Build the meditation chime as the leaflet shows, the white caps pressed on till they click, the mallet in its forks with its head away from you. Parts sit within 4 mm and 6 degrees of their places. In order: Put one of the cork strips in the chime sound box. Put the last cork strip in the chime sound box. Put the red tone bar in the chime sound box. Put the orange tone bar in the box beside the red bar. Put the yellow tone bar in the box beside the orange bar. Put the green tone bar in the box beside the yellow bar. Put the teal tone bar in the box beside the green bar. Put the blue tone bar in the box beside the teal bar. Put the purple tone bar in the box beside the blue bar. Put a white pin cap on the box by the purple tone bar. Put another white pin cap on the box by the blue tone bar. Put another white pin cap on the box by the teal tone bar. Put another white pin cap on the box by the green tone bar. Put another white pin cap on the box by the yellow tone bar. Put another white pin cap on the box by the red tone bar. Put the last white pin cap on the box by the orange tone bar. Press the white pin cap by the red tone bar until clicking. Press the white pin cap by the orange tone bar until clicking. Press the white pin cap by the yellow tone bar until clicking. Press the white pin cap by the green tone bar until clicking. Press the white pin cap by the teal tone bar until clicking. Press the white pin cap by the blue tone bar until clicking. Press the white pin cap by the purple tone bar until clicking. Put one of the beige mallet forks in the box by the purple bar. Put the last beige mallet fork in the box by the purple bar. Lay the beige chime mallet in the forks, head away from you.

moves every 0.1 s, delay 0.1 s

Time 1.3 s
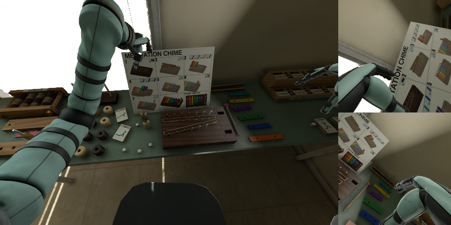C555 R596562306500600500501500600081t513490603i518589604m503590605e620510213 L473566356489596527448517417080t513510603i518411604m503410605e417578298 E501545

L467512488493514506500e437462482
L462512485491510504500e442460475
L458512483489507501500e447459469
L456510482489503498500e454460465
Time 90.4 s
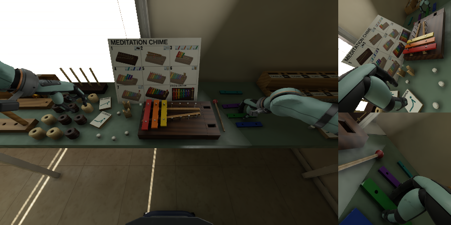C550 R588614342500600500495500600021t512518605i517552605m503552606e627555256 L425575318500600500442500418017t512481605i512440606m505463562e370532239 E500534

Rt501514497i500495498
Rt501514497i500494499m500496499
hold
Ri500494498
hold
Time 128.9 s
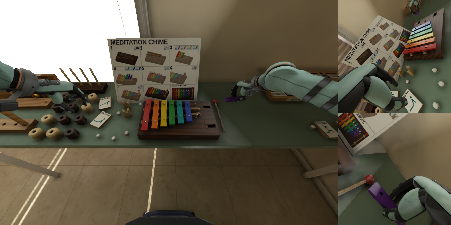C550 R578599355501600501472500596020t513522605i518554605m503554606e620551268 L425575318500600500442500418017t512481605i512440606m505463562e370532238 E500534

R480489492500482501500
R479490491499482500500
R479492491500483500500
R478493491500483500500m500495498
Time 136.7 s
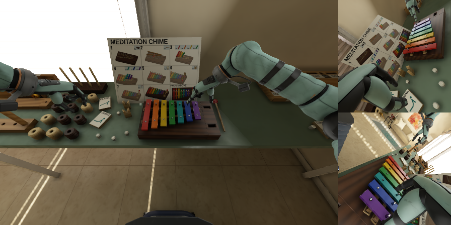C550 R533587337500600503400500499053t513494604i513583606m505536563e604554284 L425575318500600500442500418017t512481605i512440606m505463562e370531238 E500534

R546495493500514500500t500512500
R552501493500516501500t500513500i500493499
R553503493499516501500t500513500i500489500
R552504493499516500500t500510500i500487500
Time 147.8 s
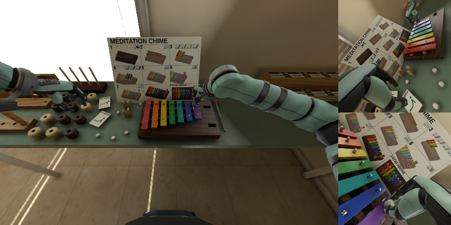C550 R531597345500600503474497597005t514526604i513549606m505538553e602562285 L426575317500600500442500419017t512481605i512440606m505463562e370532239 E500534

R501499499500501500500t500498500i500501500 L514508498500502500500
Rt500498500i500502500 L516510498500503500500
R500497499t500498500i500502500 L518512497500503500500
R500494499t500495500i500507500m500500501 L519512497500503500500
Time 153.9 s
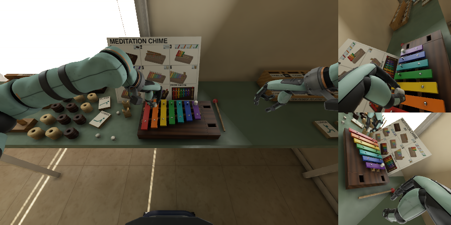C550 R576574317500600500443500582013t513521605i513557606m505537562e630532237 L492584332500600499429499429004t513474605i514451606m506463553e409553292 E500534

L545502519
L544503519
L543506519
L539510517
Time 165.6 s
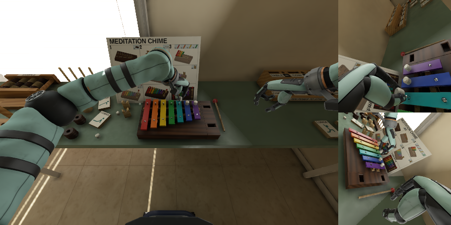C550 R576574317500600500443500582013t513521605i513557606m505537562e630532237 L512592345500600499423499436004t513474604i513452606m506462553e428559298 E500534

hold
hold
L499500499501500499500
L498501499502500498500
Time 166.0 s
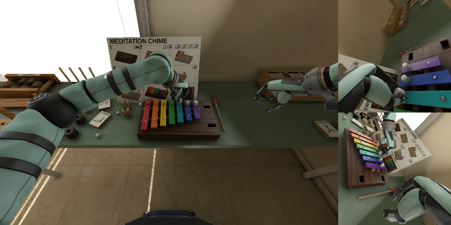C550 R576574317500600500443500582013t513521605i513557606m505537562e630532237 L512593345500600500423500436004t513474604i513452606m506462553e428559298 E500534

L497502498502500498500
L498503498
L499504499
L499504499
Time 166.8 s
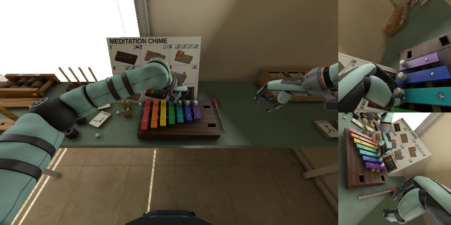C550 R576574317500600500443500582013t513521605i513557606m505537562e630532237 L512597345502600502423503436004t513474604i513452606m506462553e427562297 E500534

hold
hold
L499499499
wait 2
L498500498500499500500t501495499i501506498
Lt500501500i500501500
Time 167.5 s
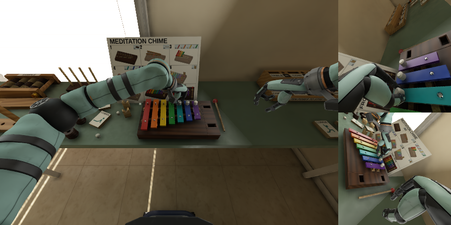C550 R576574317500600500443500582013t513521605i513557606m505537562e630532237 L512597345502600502423503436004t513474604i513452606m506462553e427562297 E500534

Li500499500
Lt500502500i500499500
L499499499500501500500t500502500i500498500
L499497499t500503500i500498500
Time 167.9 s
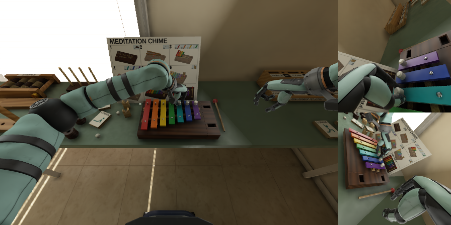C550 R576574317500600500443500582013t513521605i513557606m505537562e630532237 L512598345502600502423503436008t513476604i513449606m506462553e427563297 E500534

L499494499t500508500i500489499m500501503
L499491499t500506500i500491499
L499487499t500503500m500501506
L499482499501499500500m500500505
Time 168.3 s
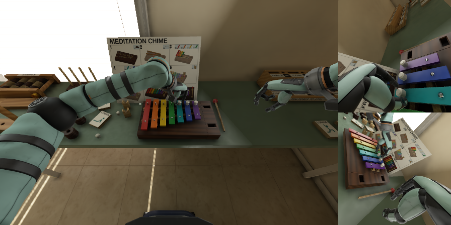C550 R576574317500600500443500582013t513521605i513557606m505537562e630532237 L512594345502600502423503436018t513482605i513440605m506463556e427561297 E500534

L495475498500497500500i499500500m500500505
L488472498500495500500m500500504
L475479498500490500500i500501500
L462489498499485500500
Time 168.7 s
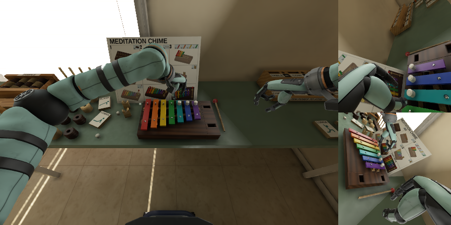C550 R576574317500600500443500582013t513521605i513557606m505537562e630532237 L506585345502600502429503429017t513482605i512440605m506463562e422554297 E500534

L456497498499482500500
L455501498499482500500
L456503498499482500500
L457503498500482501500
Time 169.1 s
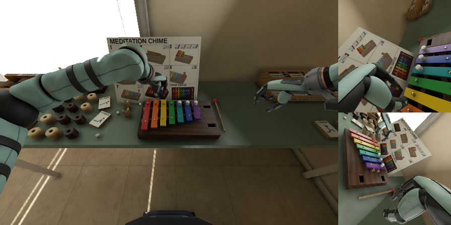C550 R576574317500600500443500582013t513521605i513557606m505537562e630532237 L487585344502600502452502413017t513482605i513440605m506463562e408552291 E500534

L457503497500482501500
L457503497499482500500
L457503498499482500500
L456503498499482501500
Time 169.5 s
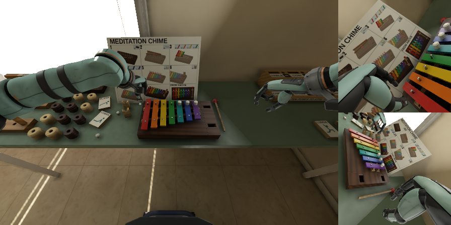C550 R576574317500600500443500582013t513521605i513557606m505537562e630532237 L468587343501600502478502403017t513482605i513440605m506463562e396550284 E500534

L457503498499482501500
L457504498499482501500
L458508498499482500500
L461513498500482500500
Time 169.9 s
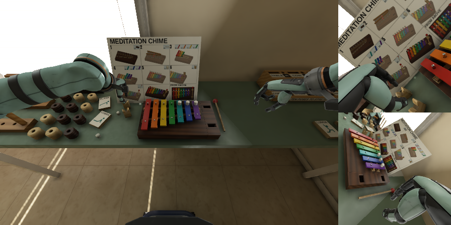C550 R576574317500600500443500582013t513521605i513557606m505537562e630532237 L449590343501600501506500400017t513482605i513440605m506463562e387548277 E500534

L468523498500484501500
L477531498499486501500
L488532499499492500500
L497526499500498500500
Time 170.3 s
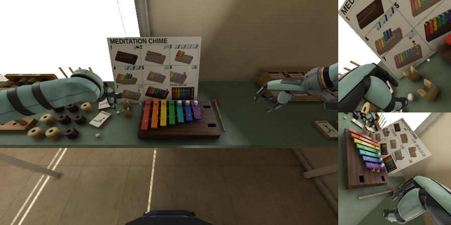C550 R576574317500600500443500582013t513521605i513557606m505537562e630532237 L438603343501600500525500403017t513482605i513440605m506463562e384552274 E500534

L500514498
hold
L500499499
hold
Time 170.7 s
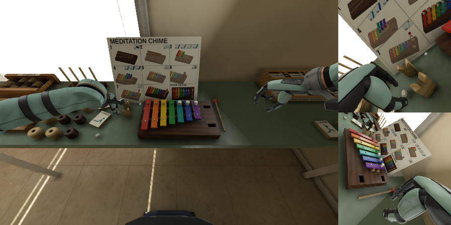C550 R576574317500600500443500582013t513521605i513557606m505537562e630532237 L438607342500600500525500403017t513482605i513440605m506463562e384555274 E500534

L500500499
L500506500
L500513502
L499513501501499500500
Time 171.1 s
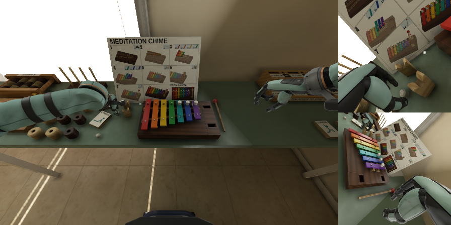C550 R576574317500600500443500582013t513521605i513557606m505537562e630532237 L438610343500600500525500403017t513482605i513440605m506463562e385556274 E500534

L500509499
L500504499
hold
hold
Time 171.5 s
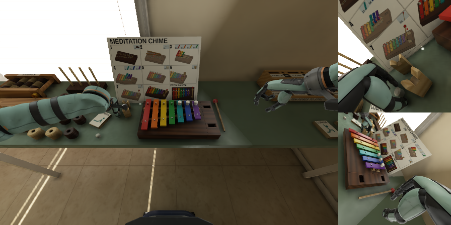C550 R576574317500600500443500582013t513521605i513557606m505537562e630532237 L438613343500600500526500403017t513482605i513440605m506463562e385558274 E500534

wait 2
Lt500495500i500505500
hold
Lt500495500i500505500
Lt499496500i500506500
Lt499496500i500506500
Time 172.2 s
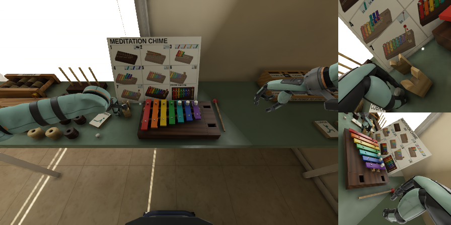C550 R576574317500600500443500582013t513521605i513557606m505537562e630532237 L438613343500600500526500403010t513477605i513445606m506463562e385558274 E500534

Lt499496500i500506500
Li500505500
Lt501496499i501505498
Lt501492497i501508496m500500497
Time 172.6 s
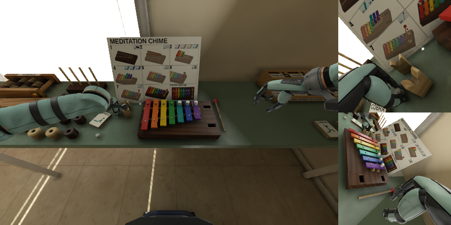C550 R576574317500600500443500582013t513521605i513557606m505537562e630532237 L438613343500600501526500403006t512475605i513450606m506463562e385558274 E500534

Lt502490497i502509496
Lt501489497i501509497
Lt501492498i501508498m500500497
Lt501495499i501505499
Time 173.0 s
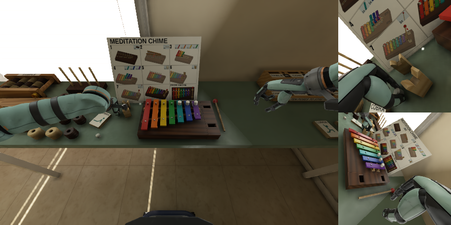C550 R576574317500600500443500582013t513521605i513557606m505537562e630532237 L438613343500600500526500403004t513473604i513451605m506463560e385558274 E500534

Lm500500497
hold
L500490499
L500476499e500486501
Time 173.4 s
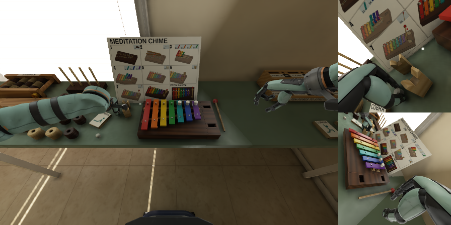C550 R576574317500600500443500582013t513521605i513557606m505537562e630532237 L438613343500600500526500403004t513474604i514450606m506463557e385557274 E500534

L500463499500502500500
L502454499500505500500
L509451499500507500500
L520455500499509500500
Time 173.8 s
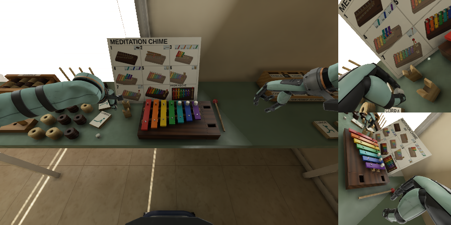C550 R576574317500600500443500582013t513521605i513557606m505537562e630532237 L439596344500600501521501402004t513474604i514450606m506463556e385548274 E500534

L532466500499511500500
L543480500500511500500
L548491501500510500500
L550498501500510500500
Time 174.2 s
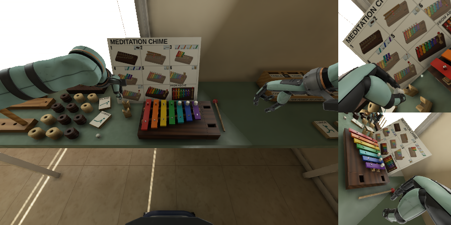C550 R576574317500600500443500582013t513521605i513557606m505537562e630532237 L458584344500600500503500400004t513474604i514450606m506463556e394546283 E500534

L550501500500510500500
L550501500501511499500t501494498i501506498
L550501500501511499500t501493498i501507498m500500499
L551501500500510499500t501492498i501508498
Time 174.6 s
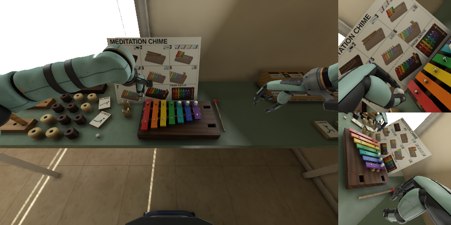C550 R576574317500600500443500582013t513521605i513557606m505537562e630532237 L478585345500600500489500401004t513474604i514450605m506463556e409548292 E500534

L549503500500510499500t501491498i501509497m500500498
L547507500501509499500t501490497i501510496
L536513500501506499500t501490497i501511496m500499498
L519518499501503500500
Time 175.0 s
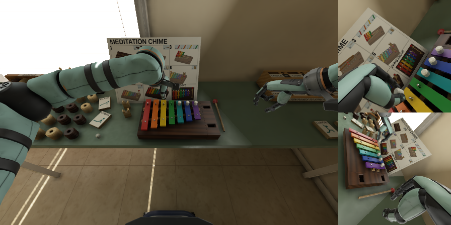C550 R576574317500600500443500582013t513521605i513557606m505537562e630532237 L499588345500600500475500403003t513473604i514451605m506463554e424551297 E500534

L507516499
L501507499t501493498i501507498
Lt501496499i501504499
Lm500501501
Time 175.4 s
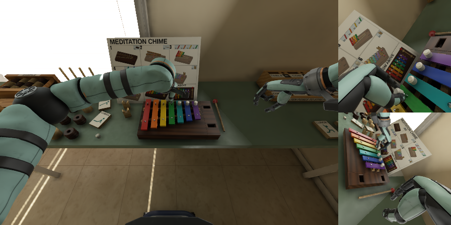C550 R576574317500600500443500582013t513521605i513557606m505537562e630532237 L503594345500600500474500404004t513473604i513451605m506462553e426554298 E500534

Lt500495499m500501502
L499499499500500499500
L499500498501500497500
L499502498501500497500
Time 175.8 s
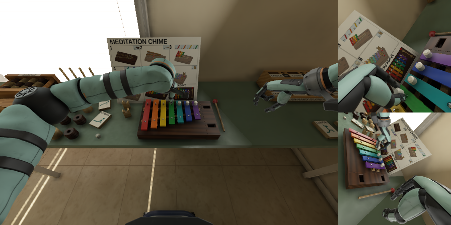C550 R576574317500600500443500582013t513521605i513557606m505537562e630532237 L503594345501600501474501404004t513474604i514450606m506463555e425555298 E500534

L499503499
L499503499
L499503499
L499503499
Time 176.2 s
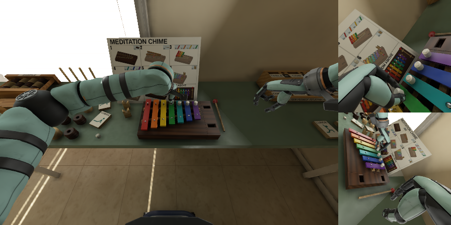C550 R576574317500600500443500582013t513521605i513557606m505537562e630532237 L503596345503600501474502404004t513474604i514450606m506463555e424557297 E500534

L499504499
L499503498
hold
hold
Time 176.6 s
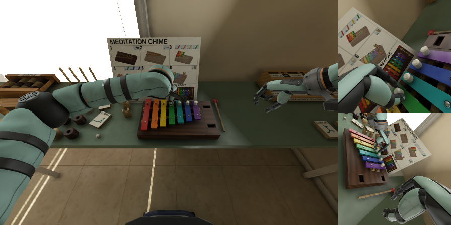C550 R576574317500600500443500582013t513521605i513557606m505537562e630532237 L503598345503600501474502404004t513473604i514450606m506463555e424558297 E500534

Lt501497499i500504499m500500501
L499499499t500499500i500502500
Lt500501500i500499500m500500499
Lt500501500i500499500m500500499
Lt500502500i500498500
